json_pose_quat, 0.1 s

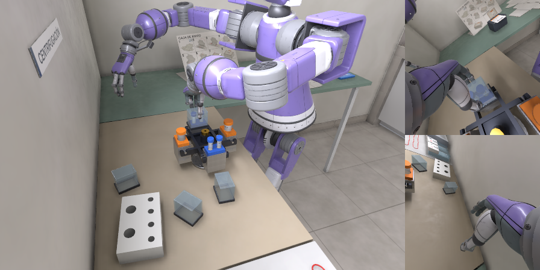R 445 -364 226, -1 0 -100, 85 53 -1, 81, tips 15 -1 125, 24 95 126, 6 95 125, -10 40 66. L 265 -123 175, -1 2 -100, 27 96 2, 47, tips 16 -12 124, 24 -75 125, 6 -74 125, -10 -43 56. Base. Camera 733 610 657, -46 -68 -56, -83 56 0
{"right": {"position": [0.445, -0.364, 0.226], "rotation": [0.002, -0.484, -0.875, 0.002], "gripper": 0.081, "thumb": [0.015, -0.001, 0.125], "index": [0.024, 0.095, 0.126], "middle": [0.006, 0.095, 0.125], "ring": [-0.010, 0.040, 0.066]}, "left": {"position": [0.265, -0.123, 0.175], "rotation": [0.007, -0.136, -0.991, -0.010], "gripper": 0.047, "thumb": [0.016, -0.012, 0.124], "index": [0.024, -0.075, 0.125], "middle": [0.006, -0.074, 0.125], "ring": [-0.010, -0.043, 0.056]}, "base": [0.000, 0.000, 0.000]}

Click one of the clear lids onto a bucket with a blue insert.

{"right": {"position": [0.469, -0.318, 0.209], "rotation": [-0.002, -0.522, -0.853, 0.002], "thumb": [0.015, -0.001, 0.124]}, "left": {"position": [0.265, -0.122, 0.187], "rotation": [0.007, -0.136, -0.991, -0.012], "gripper": 0.051, "thumb": [0.016, -0.010, 0.124], "index": [0.024, -0.079, 0.125], "middle": [0.006, -0.078, 0.125]}}
